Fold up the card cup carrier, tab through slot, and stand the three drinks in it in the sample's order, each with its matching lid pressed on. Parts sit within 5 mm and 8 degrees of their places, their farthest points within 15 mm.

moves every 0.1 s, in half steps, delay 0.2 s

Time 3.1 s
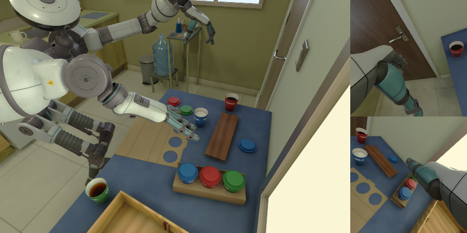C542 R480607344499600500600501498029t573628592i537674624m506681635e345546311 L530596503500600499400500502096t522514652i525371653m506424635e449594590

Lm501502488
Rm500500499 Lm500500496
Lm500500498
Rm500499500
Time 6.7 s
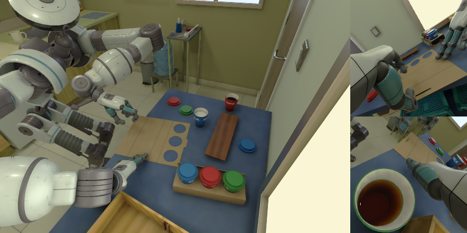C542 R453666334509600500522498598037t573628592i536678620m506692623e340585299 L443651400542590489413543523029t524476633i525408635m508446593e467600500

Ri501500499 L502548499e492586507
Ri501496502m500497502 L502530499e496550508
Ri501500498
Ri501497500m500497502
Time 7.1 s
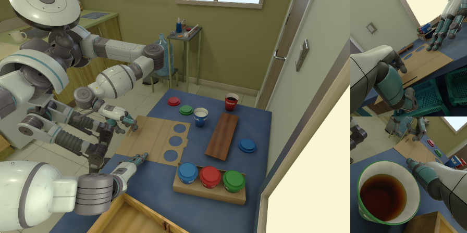C542 R454666335510600502521496598037t573628592i537678619m507693623e340585299 L442662399542590489413544523029t524476633i525408635m508446593e466618501

Ri501498500m500495504
Ri501493506m500493506
Ri501496505m500493507
Ri501496506m500492509 L504502499
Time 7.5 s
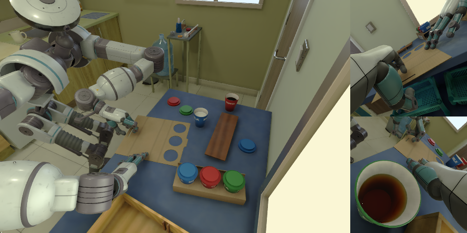C542 R454667335509600500522498598039t573628592i538680614m506695617e341585299 L442663399542590488413544523029t524476633i525408635m508446593e466619502

Rm500492511
Ri501496507m500491512
Ri501495507
Ri501495507m500490512
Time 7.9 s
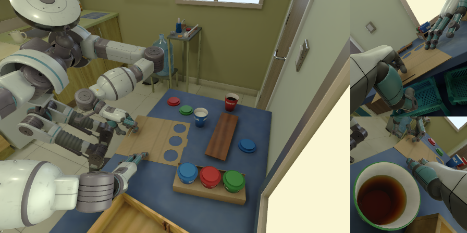C542 R454667335509600500522498598038t573628592i538679615m506694618e341585299 L442663399542590488413544523029t524476633i525408635m508446593e466619502

Ri501496505m500490512
Ri501496505m500489513 L508502499
R498520501481498506500i501495506m500489513 L518502498e500514515
Rm500489514 L529500499501500502500e496530520
Rm500488514 L535500497501498504500e495546525
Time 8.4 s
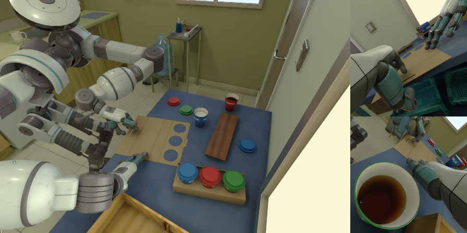C542 R454667335509600501521497598038t573628592i537679617m506693620e341585299 L443663399542590488413544523029t524476633i525408635m508446593e466619503

Ri502495507 L530496495e495538518
R496522501480500509500i502494507m501487515 L518486490501500504500
Ri502494507m501487515 L510474480502500506500t500499500
Rm501486516 L506466465504500511500
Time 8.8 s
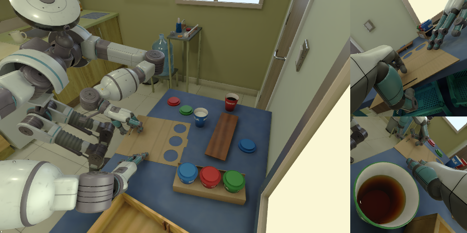C542 R454666335510600501521497598037t573628592i537679618m506692622e341585299 L449662399541591490412542523029t524476633i525408635m508446593e466626506

Rm501485516 L507462450503500516500e501468462
Rm501484516 L513462435504500520500e501436451
Ri502495505m500484516 L524466430504500520500e505408456
Rm500484516 L532474429504500520500t502498498e502402460
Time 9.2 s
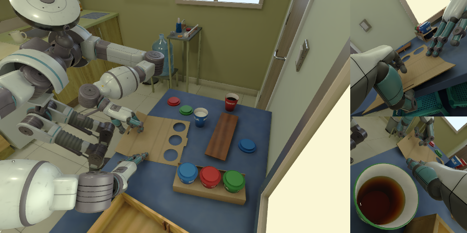C542 R454666335510600501521497598036t573628592i538677620m506692623e340585299 L449656391533594492409534524029t523477634i525408635m508446593e466620500

Rm500484516 L538484435504500520500e498410467
L543492442504500518500e497444476
Rm500484516 L544502455502500514500t502499499e494480481
Ri502497504 L540512468501500510500
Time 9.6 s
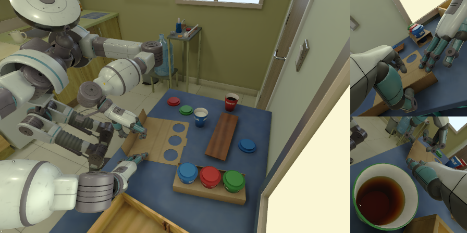C542 R454666335510600501521497598035t573628592i538676620m506691624e341585299 L455651378520598495405520525029t524476633i525408635m508446593e465603492

L530512482500500506500
Rm500483517 L514510491
Ri502497503
Ri501496504m500482517
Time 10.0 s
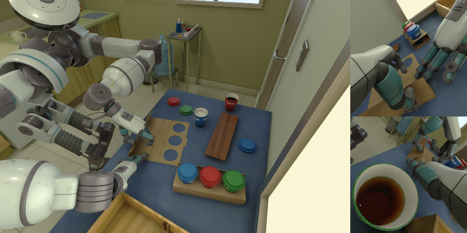C542 R454666335510600501521497598035t573628592i538677620m506691624e341585299 L461652373513599497404514525028t525475632i525408635m508446593e465604491

Ri501496503 L504504499t500499500
Ri502497503 L506502498t500500501i500501500
Ri502498502m500482517 L511488496t499501501i500505500
Ri502497503 L523470493501500502500e500458500
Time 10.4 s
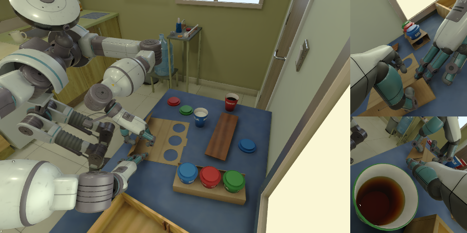C542 R454666336510600501521497598035t573628592i537676620m506690625e341585299 L461652373514599496404514525028t525475632i525408635m508446593e465604491

Ri502498502m500481518 L549474489501498504500i500505500e501440502
L576488482502498506500i501505500e501460502
Ri502497503 L598508477502498508500i500502500e501494502
L610518476502498508500t500495499i500504499m500500498e499510496
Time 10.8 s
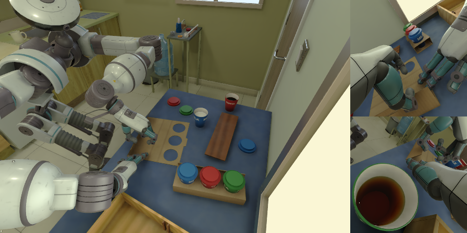C542 R454666336510600501521497598035t573628592i537676620m506691624e341585299 L468647371512599497404513524026t524476633i525414635m508446593e465596491

Rm501481519 L612528475500498506500t501487497i502510496m500501496e498516494
Rm500480519 L603534476499500504500t500498500i500502500m501500500e497526484
Ri501497504 L587540477499500503500t500499501m500500502e496542487
L567544481t499499501e495544485
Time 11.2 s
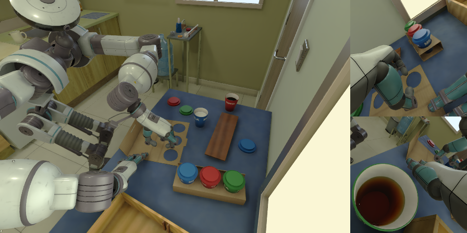C542 R454666336510600501521497598035t573628592i538676620m506691624e340585299 L489651367507600499403507523014t525469632i527421633m508446591e464598489

Ri501498503 L541534489
Ri501499502m500479519 L517516495499500498500t500498500i500501500
Lt501493498i501508497m500500497
Ri502499501 Lt500499500i500499500m500500499
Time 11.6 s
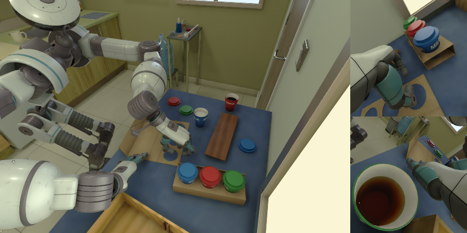C542 R454666335510599501521497598035t573628592i538677620m506690625e340585299 L501657364506600499403506523015t524467633i526418635m508446593e464604487

Ri502500499m501479519
R497528497i502501499 L502504499i499495502m500500502
Ri502499501 L502510499t500501501m500500501
L501520497
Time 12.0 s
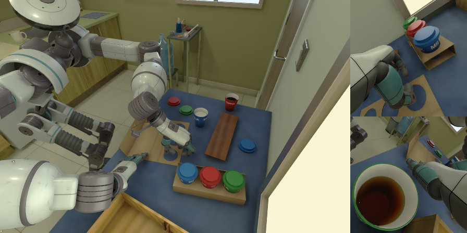C542 R454666336510599501521497598035t573628592i538677620m506690625e341585299 L500657364506600499403507523013t524465633i526418635m508446592e464604487

Ri501497502m500478520 L503528495
Ri501499500 L503530497
Ri501499501m500478521 L503526497
Ri501498502
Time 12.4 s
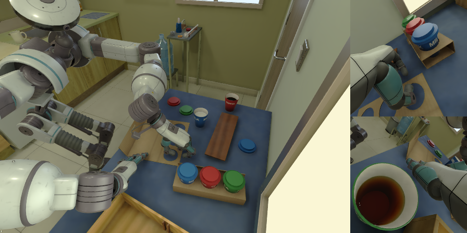C542 R454666336510599501521497598035t573628592i538677620m506690625e341585299 L500661364506600499403507523014t524466633i526417635m508446593e464607487

Rm501477521
Ri501499502
Ri501498503
Ri501499502 Lt500498501i500503500
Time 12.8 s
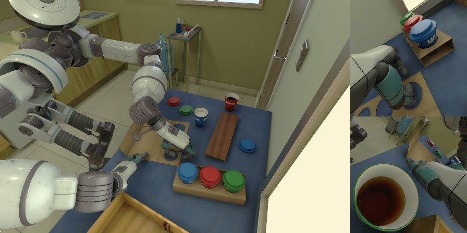C542 R454666336510599501521497598035t573628592i538677619m506690625e341585299 L500662364506600498403506523013t524465633i526417635m508446593e463608487

Lt500496501i500505500
Ri501499501
Ri501500500m501477521 Li501505500
Ri501500499 Li501505500
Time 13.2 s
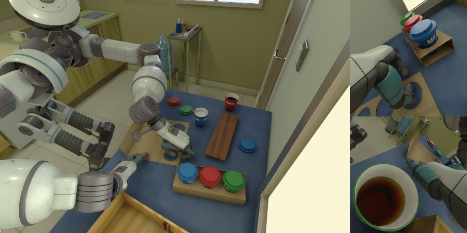C542 R454666336510599501521497598035t573628592i538677620m506690625e341585299 L500662364506600498403506523008t524462633i526421635m508446593e463608486

Ri501499500 Li500505500
Rm501476521 Lt500498501i500505500
Ri500499501 Lt500497500i500505500
Lt500496500i500501500
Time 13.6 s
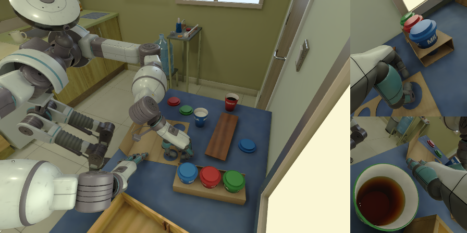C542 R454666336510599501521497598035t573628592i538677619m506690625e341585299 L500662364506600498403507523004t524461633i527427635m508446593e463608486

Lt500496500i500499500
Ri500498502 Lt501496501i500499500
Rm501476521 L502510499
Ri500498503 Lt500501500i500501500
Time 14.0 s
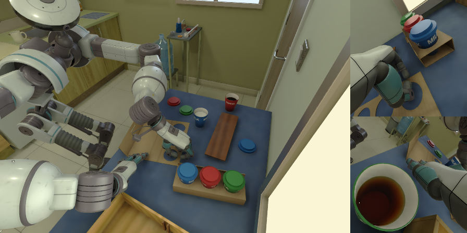C542 R454666336510599501521497598035t573628592i538677619m506690625e341585299 L500662364507600498403507523000t524456633i527427635m508446593e463608487

Ri500500501 Lt501497498i501506497m500500497
Rm502476521 Lt501494497i502509496m500501496
Lt501491496i502510495
Lm500500496
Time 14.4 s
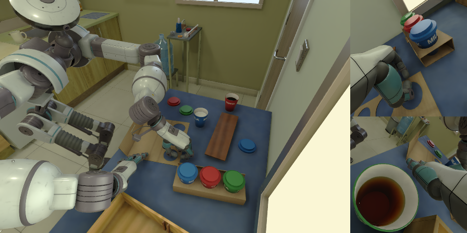C542 R454666336510599501521496598035t573628592i538677620m506690625e340585299 L500662364507600498403507523000t524456632i527428635m508446590e464608487

Rm502475521 Lm500500496
Lm500500496
Lm500500496
hold
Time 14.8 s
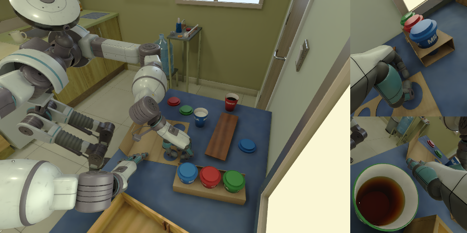C542 R454666336510599501521497598035t573628592i538677620m506690625e341585299 L500662364506600498403507523000t524456632i527428635m508446586e464608487

Lm500500496
L501506497499500498500
Rm502475522 L501498497498500494500m500499497
L497488499498500486500
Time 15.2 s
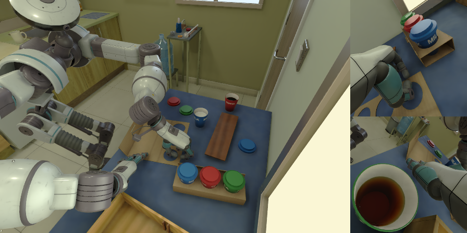C542 R454666336510599501521497598035t573628592i538677620m506690625e341585299 L500662364507600498403507523000t524456633i527428635m509446581e464608487

Ri500499500 L496476499495500478500e505476509
L492468501495500470500m500499499e505478515
L488460502494500466500e504498511
Ri500499502 L484458503492500463500e503510510
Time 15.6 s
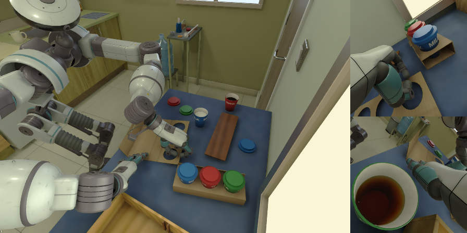C542 R454666336510599502520496598035t573628592i538677619m506690625e341585299 L500657364521598495405522522000t524456633i527428635m508445579e464604489

Ri500498502 L480460504490500463500e502526514
Ri500499502m501474523 L476460503490500463500e501526508
Ri500500501 L472460505492500463500e499532504
Ri500499501 L466460506492500461500e499532503
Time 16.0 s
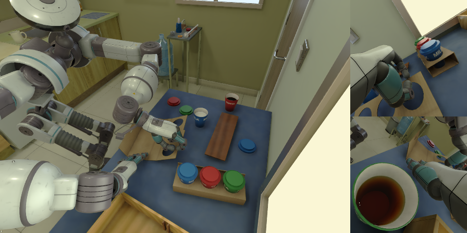C542 R454666336510599501521497598035t573628592i538677619m507690625e340585299 L497648365546588489414547520000t524456633i527428635m508444579e465608491

Ri500499501m501474523 L463462508492500461500e496538501
L459466509492500461500e496540499
L459472509492498463500e492546496
L459476509491498465500e492546496
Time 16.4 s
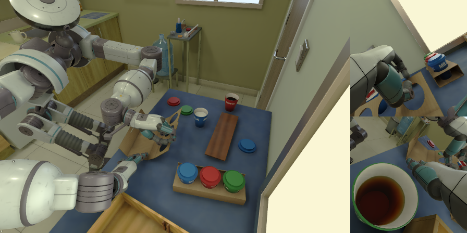C542 R454666336510599501521496598035t573628592i538677619m506690625e341585299 L490638367568571483431570517000t525457634i528429635m508444579e464615491

L464480507492500469500e491544499
Ri499499500m501473523 L475488506495500478500t501489494i501508497e494536500
L490494503498500488500e496518499
hold
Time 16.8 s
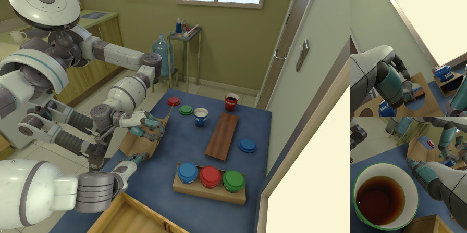C542 R454666336510599501521496598035t573628592i538677619m506690625e340585299 L483633368581555480447584513000t525458634i528430634m508444579e463624491

Ri500500501
Ri500501500
Ri500499501
Ri500499501m502473524 Lt501490497i500502502m500501502
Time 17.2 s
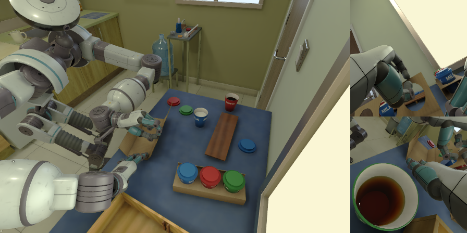C542 R454666336511599501521496598035t573628592i537677619m506690625e340585299 L482633368583553480449585512000t525458634i527430635m508444579e463625491

Lt501501509i497485516m500505518
Ri500499502 Lt498528519i496461521m498482558
Ri500499501 Lt492546517i500445513m497442570
Rm501474523 L501504497t496549508i503461503m497423552
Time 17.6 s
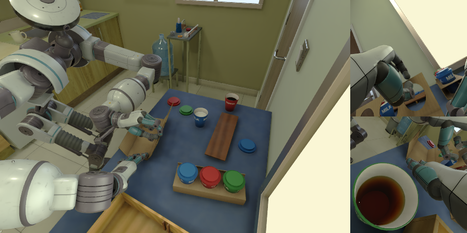C542 R454666336511599502521496598035t573628592i537677619m506690626e340585299 L482632368583553480449585512011t525463645i524414651m508449603e463625491

Lt501529500i506481499m499449519
Ri501500501m501474522 Lt502513498m500480501
Rm502475522 Lt501506498i503496499m501490499
hold
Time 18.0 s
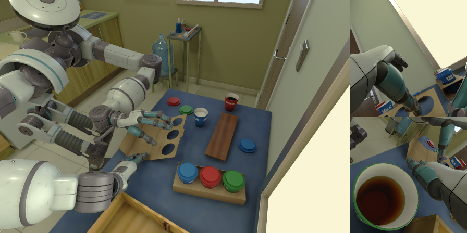C542 R454666336511599502521496598035t573628592i537677619m506690626e340585299 L482632368583553480449585512114t522511653i529374655m505379655e463625491

Rm501474522 Li500497499m500493500
Ri500500499
hold
Ri500501498
